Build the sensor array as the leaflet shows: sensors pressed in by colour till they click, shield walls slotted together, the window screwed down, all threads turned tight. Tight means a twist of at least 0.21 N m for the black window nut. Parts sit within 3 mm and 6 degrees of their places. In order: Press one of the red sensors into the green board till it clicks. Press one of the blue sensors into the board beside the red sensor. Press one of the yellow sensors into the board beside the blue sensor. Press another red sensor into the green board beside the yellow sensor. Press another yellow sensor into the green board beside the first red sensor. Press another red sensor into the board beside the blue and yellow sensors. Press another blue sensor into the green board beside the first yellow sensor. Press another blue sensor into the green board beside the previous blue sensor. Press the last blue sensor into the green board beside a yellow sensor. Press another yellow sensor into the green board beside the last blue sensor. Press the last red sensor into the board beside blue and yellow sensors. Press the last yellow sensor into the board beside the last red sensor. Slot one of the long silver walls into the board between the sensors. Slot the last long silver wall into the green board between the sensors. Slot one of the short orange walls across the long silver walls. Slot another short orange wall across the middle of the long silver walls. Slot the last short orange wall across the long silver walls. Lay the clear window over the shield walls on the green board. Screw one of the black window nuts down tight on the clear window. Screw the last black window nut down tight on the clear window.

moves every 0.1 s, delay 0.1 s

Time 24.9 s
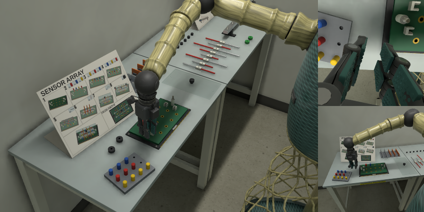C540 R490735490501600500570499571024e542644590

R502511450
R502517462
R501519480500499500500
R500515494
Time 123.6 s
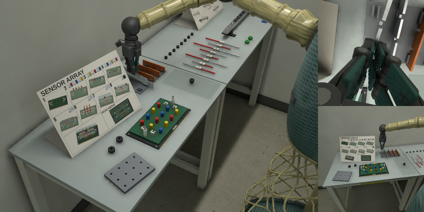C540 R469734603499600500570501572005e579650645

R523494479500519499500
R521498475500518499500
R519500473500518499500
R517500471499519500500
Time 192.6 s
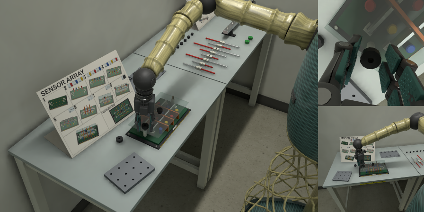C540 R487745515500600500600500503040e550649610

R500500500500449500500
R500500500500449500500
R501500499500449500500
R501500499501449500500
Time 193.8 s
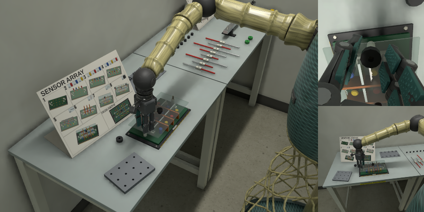C540 R487745515500600500441500581040e551653611

R500499500500501500461
hold
R500500500
hold
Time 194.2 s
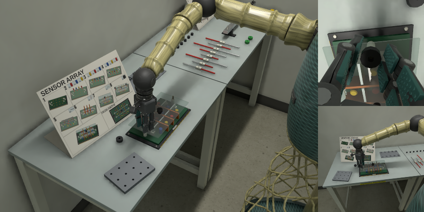C540 R487745515500600500441500581026e551653611

R500500500500506500500e501503502
R500500500500525500500
R500500500500543500500
R500500500500551500500
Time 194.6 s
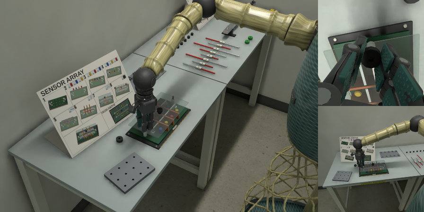C540 R487745515500600500463500593025e551653611

R500500500500552500500e500499500
R500500500500552500500
R500500501500552499500
R500500501500551499500
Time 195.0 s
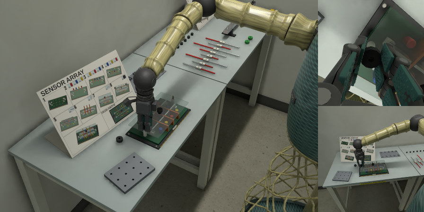C540 R487745515500600500530500595025e551652611

R500500501500551500500
R500500501500552500500e501497501
R500500501500552499500
R500500501500551499500
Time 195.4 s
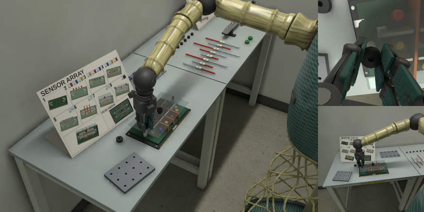C540 R487745515500600500593500538025e550650610

R500500501500551500500
R500500501500552500500
R501500501500552499500e500496499
R501500501500551499500
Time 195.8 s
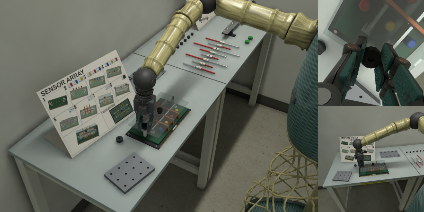C540 R487745515500600500596500471025e550648610

R501500501500551499500
R501500501500552499500e500496499
R501500501500552499500
R501500501500551499500
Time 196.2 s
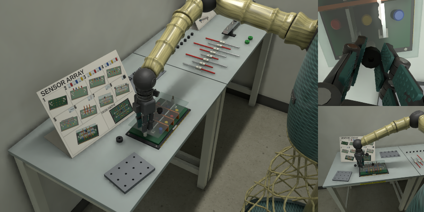C540 R487745515500600500548500412025e550646609

R501500500500551499500e500496499
R501499500500552499500
R501499500499552499500
R501499500499551499500
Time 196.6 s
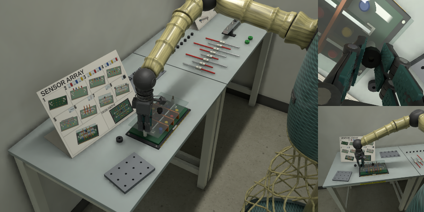C540 R487745515500600500472500404025e550644608

R501499500500551500500
R501499500500552500500e500495498
R501499500500552500500
R501499500499551500500
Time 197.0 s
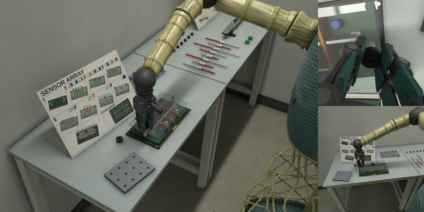C540 R487745515500600500408500460025e550640606

R501499500499545500500
R501499500500526500500
hold
hold
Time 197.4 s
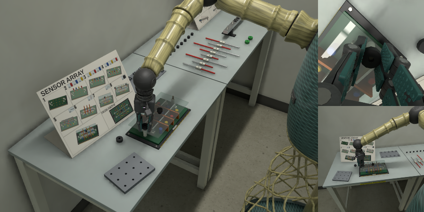C540 R487745515500600500401500510025e550638605

R500499500500500500515
hold
hold
hold
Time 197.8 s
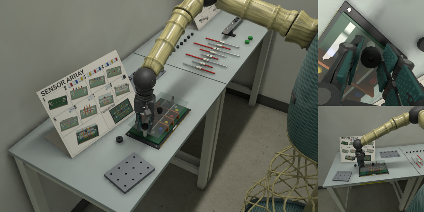C540 R487745515500600500401500511039e550638605

R501500499500499500500
R501500499500484500500
R500500500500463500500
R500500500500452500500
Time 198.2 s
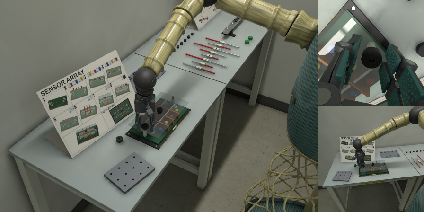C540 R487745515500600500401500484040e550639606

R500500500500449500500
R500500500500449500500
R500500500500449501500e500510504
R500500500500448501500
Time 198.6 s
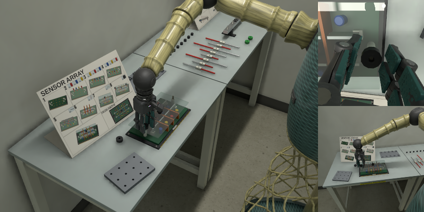C540 R487745515500600500440500420040e550643608

R500500500500448500500
R500500500501449500500
R501500499500449501500
R501499499500449501500e501508504
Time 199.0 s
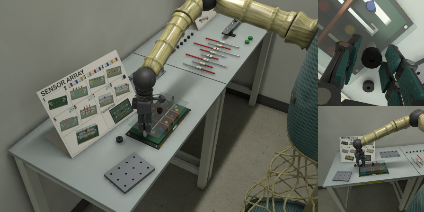C540 R487745515500600500504500400040e550644608

R500499500500449500500
R500500500500449500500
R500501499500448500500
R500500499500448500500
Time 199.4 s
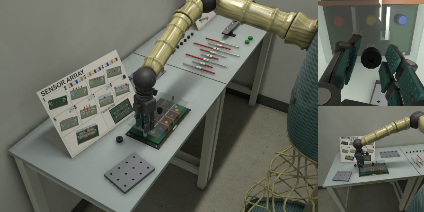C540 R487745515500600500573500432040e550647610

R500499500500449501500
R500500500500449501500e501506503
R500500500501449500500
R500500500501449500500
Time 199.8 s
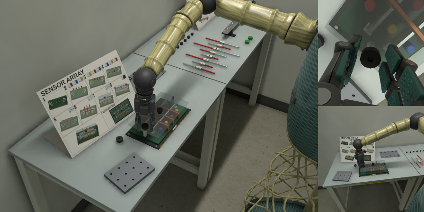C540 R487745515500600500600500503040e551649610

R500499500500448500500
R501500500500448500500
R500500500500449500500e501506503
R500500500500449500500
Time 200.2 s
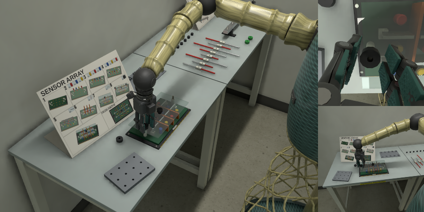C540 R487745515500600500562500579040e551651611

R500500500500449500500
R500500499500449501500
R500500499500449501500
R500500500500448500500e500505501
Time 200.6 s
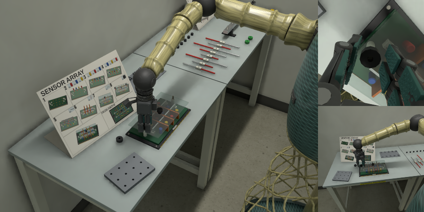C540 R487745515500600500499500600040e551652611

R500499500500449500500
R500500500500464500500
R501500500500485500500
R501500499
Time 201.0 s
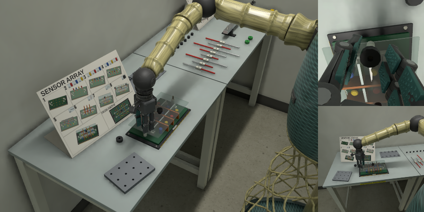C540 R487745515500600500441500581040e551654612

R500500499500500501460
hold
hold
hold
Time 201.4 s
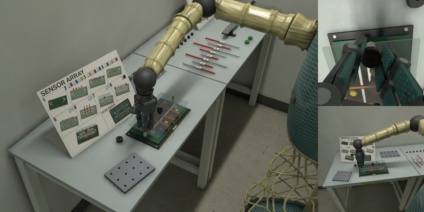C540 R487745515500600500441500581025e551654612

R500500500500501500500
R500500500500516499500
R500500500500536499500e500501500
R500500500500548500500
R500500500500551500500
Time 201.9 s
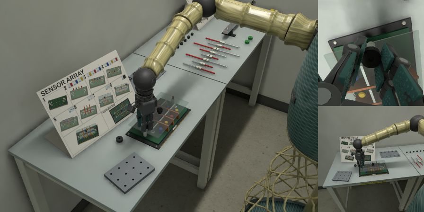C540 R487745515500600500464500593025e551654612

R500499500500552499500
R500499500500552499500
R500499501500551500500e500499500
R500499501500551500500
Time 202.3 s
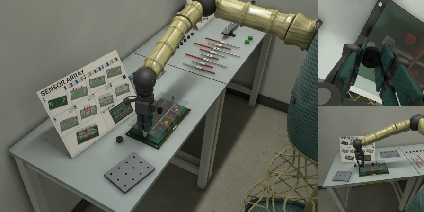C540 R487745515500600500540500592025e551652611

R500499501500552500500
R500499501500552500500
R500499501500551500500
R500499501499551500500
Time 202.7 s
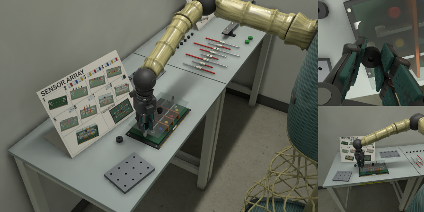C540 R487745515500600500596500529025e550650610

R500499501499552499500e500499500
R500499501500552499500
R501499501500551499500
R501499501500551499500
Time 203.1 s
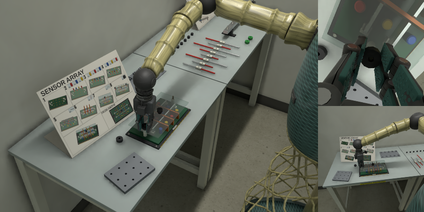C540 R487745515500600500588500453025e550648610

R501499501500552499500
R501499501500552499500e500497499
R501499501500551499500
R501499500500551499500
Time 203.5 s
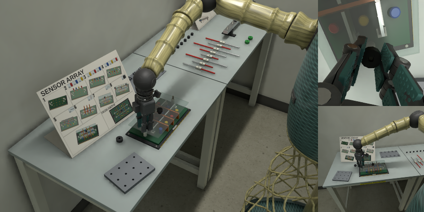C540 R487745515500600500530500405025e550646609

R501499500500552499500
R501499500499552499500
R501499500499551499500e500497499
R501499500500551500500
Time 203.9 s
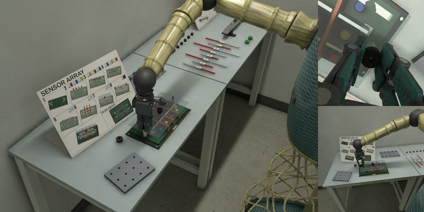C540 R487745515500600500454500411025e550643608

R501498500500552500500
R501498500499552500500
R501498500499551500500
R501498500500550499500e500495498
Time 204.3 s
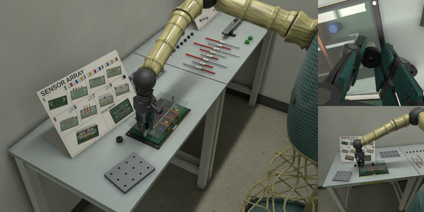C540 R487745515500600500405500469025e550639606

R501498500500536499500
R501498500500516500500
hold
hold
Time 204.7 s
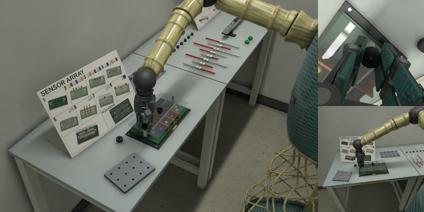C540 R487745515500600500401500511025e550639606

R500498500500499500515
hold
hold
hold
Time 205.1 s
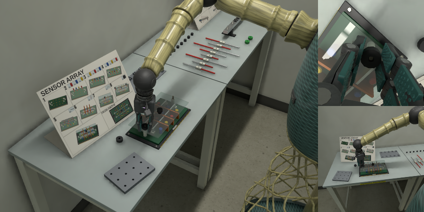C540 R487745515500600500401500510040e550639606

hold
R501500499500485500500
R501500500500464500500
R500500500500452500500
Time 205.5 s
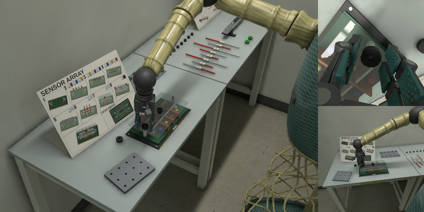C540 R487745515500600500400500494040e550639606

R500500500500449500500
R500500500500449500500
R500500500500449500500
R500500500500449501500e501509505
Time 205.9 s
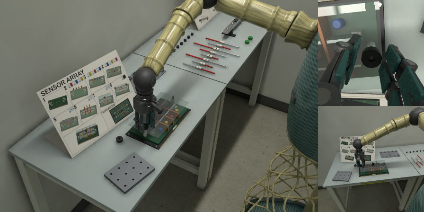C540 R487745515500600500432500426040e550642607

R500500500500449501500
R501500500500449500500
R500500499500449500500
R500500499500449501500
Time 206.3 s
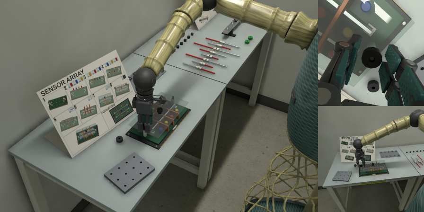C540 R487745515500600500503500400040e550645609

R500499499500449501500e500507502
R500499500501449500500
R500500500501449500500
R500500499500449500500
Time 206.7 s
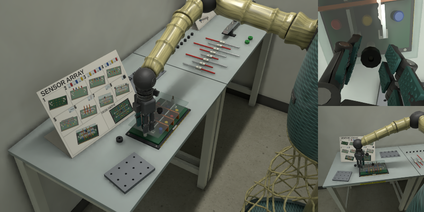C540 R487745515500600500565500424040e550647609

R501500500500449500500
R500500500500449500500e501506503
R500500500500449500500
R500500500500449501500
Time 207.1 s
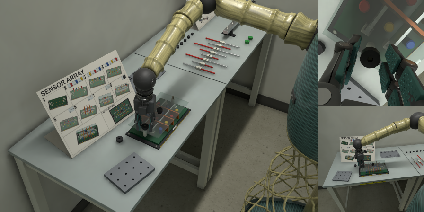C540 R487745515500600500600500491040e550649610

R500500500500449501500
R501500500500450500500e501507503
R500500500500464500500
R500500500500485500500
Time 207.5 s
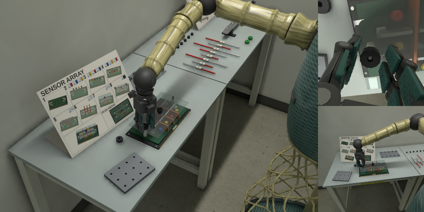C540 R487745515500600500578500563040e551651611

hold
R500499499500500500460
hold
hold
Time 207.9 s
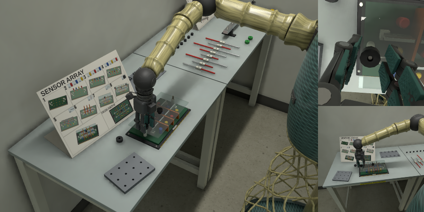C540 R487745515500600500568500573027e551652611

hold
hold
hold
R501501500501522500500
R501501500500543499500
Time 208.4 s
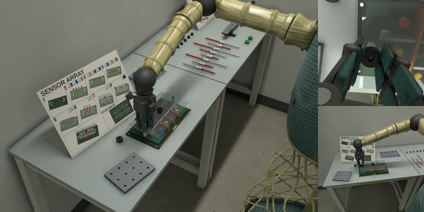C540 R487745515500600500577500563025e551651611

R501501500500551499500
R501500500500552499500e499497498
R501500500500552499500
R500500500500551499500
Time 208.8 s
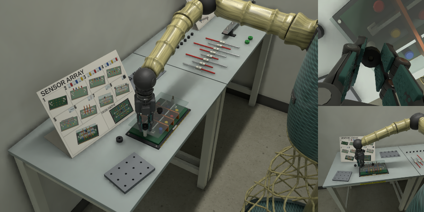C540 R487745515499600500600501491025e551649610

R500500500500551499500
R500500500500552499500e500497499
R500500500500552499500
R500500500499552499500
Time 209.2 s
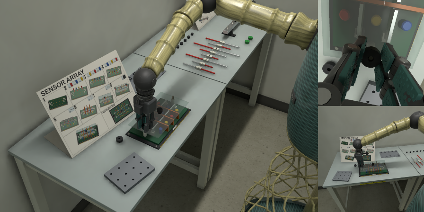C540 R487745515500600501565501424025e550647609

R500500500499551499500
R500500500499551499500e499481492
R500500500499552499500
R500500500500552500500
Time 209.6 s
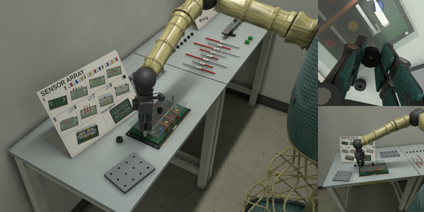C540 R487745515500600500502500400025e550643607

R500500500500551500500
R500500500500551500500
R500500500500546500500
R500500500500527500500
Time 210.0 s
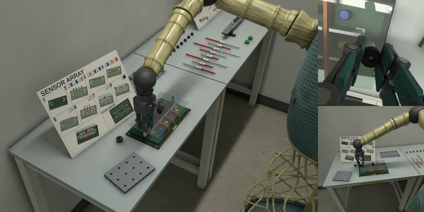C540 R487745515500600500428500431025e550637604

hold
hold
R500500500500501500514
hold
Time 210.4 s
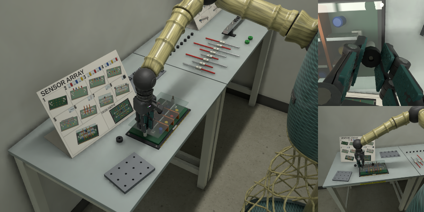C540 R487745515500600500423500436026e550636604

hold
hold
R501499500
R501493500
R500485500
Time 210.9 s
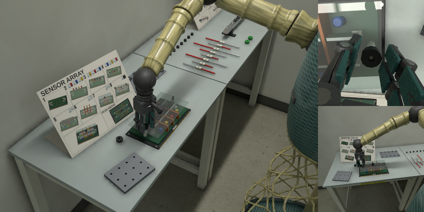C540 R487745515500600500423500437039e550635604

R499481499500497500500
R499482499500492500500
R497487499500487500500
R493493499500483500500
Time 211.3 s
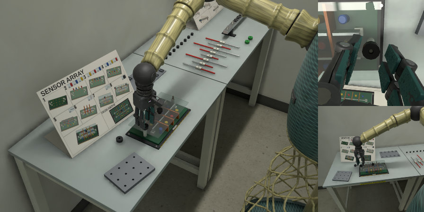C540 R486737515500600500428500431039e551632605

R491498498500482500500
R491501497500481500504
R491502498500481500500
R492502498500481500500
